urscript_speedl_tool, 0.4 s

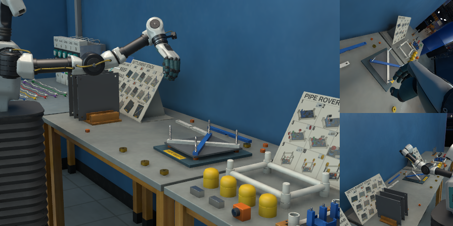R -2 331 2137, -12 99 -4, 70 5 -71, 20, tips 15 29 124, 21 64 125, 4 64 125, -13 65 122, -27 67 110. Base. Camera 615, 0 22 98, 100 0 0

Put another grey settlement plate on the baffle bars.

speedl(in_tool([-0.001, 0.000, 0.000, 0.00, 0.00, 0.00]), a=5)
rq_move(202)
set_thumb([0.000, 0.000, 0.000])
set_index([0.000, 0.000, 0.000])
set_middle([0.000, 0.000, 0.000])
set_ring([0.000, 0.000, 0.000])
set_little([0.000, 0.000, 0.000])
set_base([-0.107, 0.241, -0.113])
